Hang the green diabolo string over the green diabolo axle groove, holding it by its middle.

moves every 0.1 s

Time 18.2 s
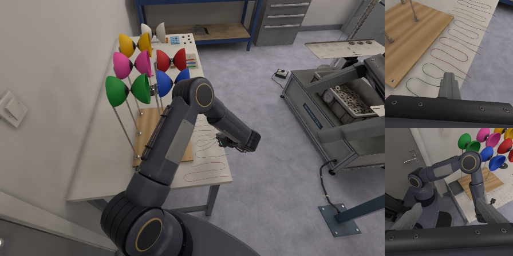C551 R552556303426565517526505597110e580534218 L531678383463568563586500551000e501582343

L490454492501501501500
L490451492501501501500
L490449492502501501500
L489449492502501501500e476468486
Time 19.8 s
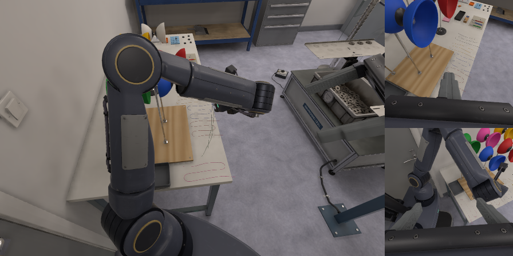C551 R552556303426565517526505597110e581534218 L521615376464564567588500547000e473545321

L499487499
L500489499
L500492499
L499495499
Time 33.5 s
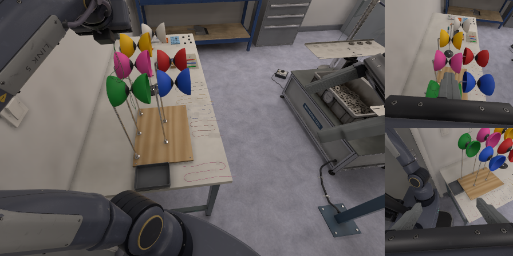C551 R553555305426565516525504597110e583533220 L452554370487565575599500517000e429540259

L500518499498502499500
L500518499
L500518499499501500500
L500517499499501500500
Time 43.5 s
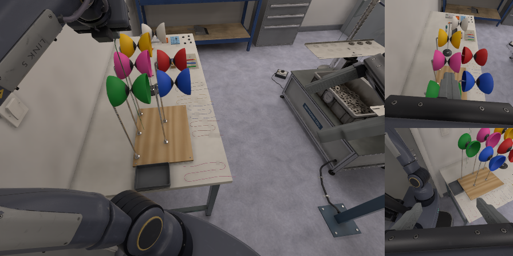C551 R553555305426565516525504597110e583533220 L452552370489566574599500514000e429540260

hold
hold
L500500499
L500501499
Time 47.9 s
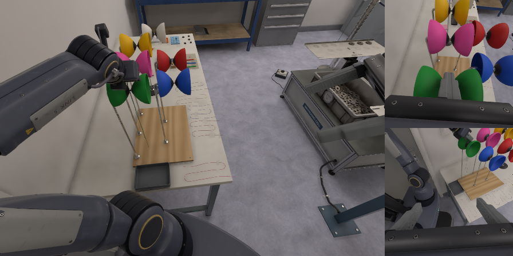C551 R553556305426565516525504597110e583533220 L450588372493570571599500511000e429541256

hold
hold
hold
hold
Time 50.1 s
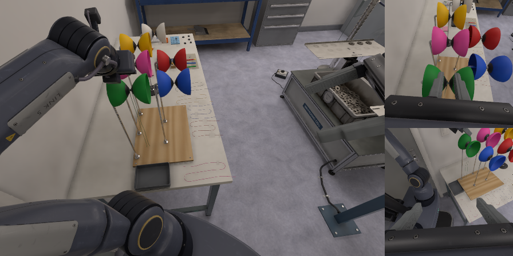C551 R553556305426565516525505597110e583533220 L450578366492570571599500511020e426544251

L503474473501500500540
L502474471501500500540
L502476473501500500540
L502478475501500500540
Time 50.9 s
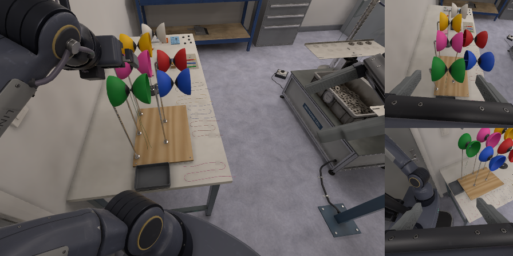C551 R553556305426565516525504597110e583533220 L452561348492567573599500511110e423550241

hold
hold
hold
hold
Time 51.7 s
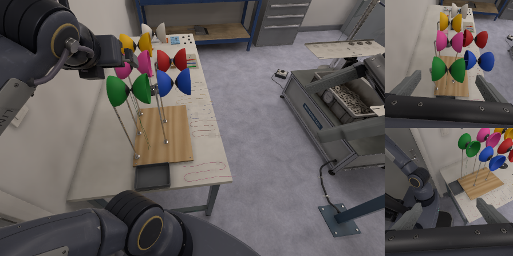C551 R553556305426565516525504597110e583533220 L452561348492568573599500511110e423550241

hold
hold
hold
hold
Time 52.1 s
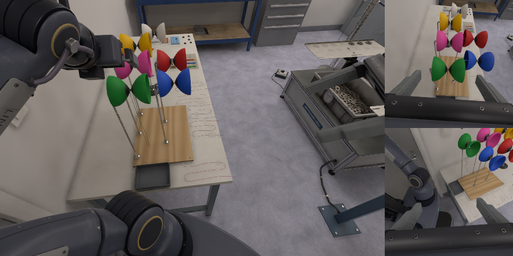C551 R553556305426565516525504597110e583533220 L452561348492568573599500511110e423550241

hold
hold
hold
hold
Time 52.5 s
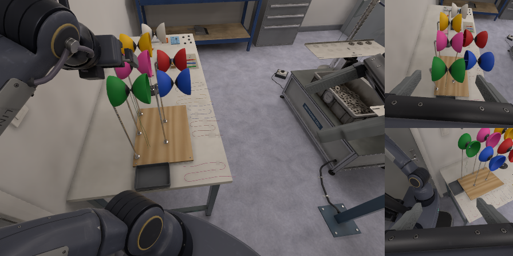C551 R553556305426565516525504597110e583533220 L452561348492568573599500511110e423550241

hold
hold
hold
hold
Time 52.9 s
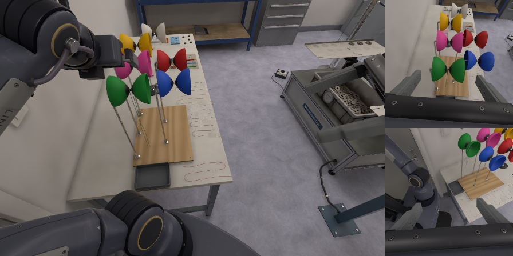C551 R553556305426565516525504597110e583533220 L452561348492568573599500511110e423550241

done
